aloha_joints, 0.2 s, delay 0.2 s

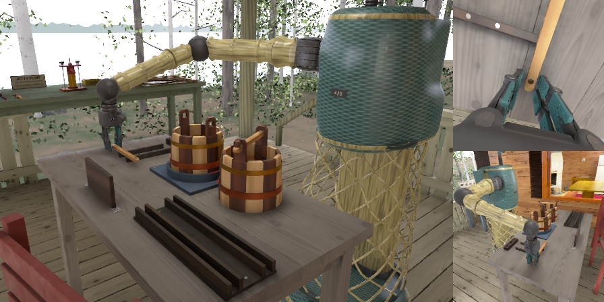R joints 97 71 65 78 -84 -73 -82, 733 -699 810, 0 0 -100, 100 -5 0, 30. Torso joints 628. Base. Camera 1326 687 1271, -63 -71 -32, -75 66 1
[1.693, 1.235, 1.132, 1.356, -1.460, -1.266, -1.429, 0.27, 0.628, 0.000, 0.000, 0.000]

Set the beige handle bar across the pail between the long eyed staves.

[1.692, 1.234, 1.132, 1.352, -1.458, -1.265, -1.440, 0.00, 0.628, 0.000, 0.000, 0.000]
